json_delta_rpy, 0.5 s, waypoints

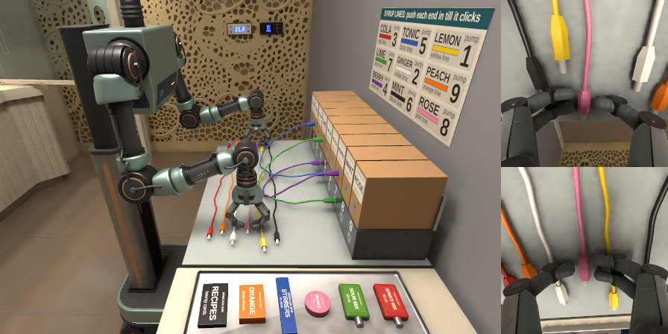R 406 -314 3, 0 -11 -99, 100 -3 1, 24, tips 0 -22 129, 12 20 131, -12 20 131. L 428 308 2, 1 10 -99, -100 9 0, 25, tips 0 22 129, 12 -20 130, -12 -20 131. Base. Camera 451 -1016 592, -4 88 -47, 100 3 -3

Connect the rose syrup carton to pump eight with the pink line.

{"right": {"position": {"x": 0.7, "y": 0.1, "z": 0.2}, "rotation": {"roll": 0.0, "pitch": 0.1, "yaw": 0.0}, "grip": 0.10, "thumb": {"thumb_x": 0.0, "thumb_y": 6.0, "thumb_z": 0.0}, "index": {"index_x": 0.0, "index_y": -6.9, "index_z": 0.1}, "middle": {"middle_x": 0.0, "middle_y": -6.9, "middle_z": 0.1}}, "left": {"position": {"x": 1.1, "y": -0.2, "z": 0.0}, "grip": 0.10, "thumb": {"thumb_x": 0.0, "thumb_y": -6.0, "thumb_z": 0.0}, "index": {"index_x": 0.0, "index_y": 6.9, "index_z": 0.0}, "middle": {"middle_x": 0.0, "middle_y": 6.9, "middle_z": 0.0}}, "base": {"forward": 0.0, "left": -0.1, "turn_left": 0.0}}
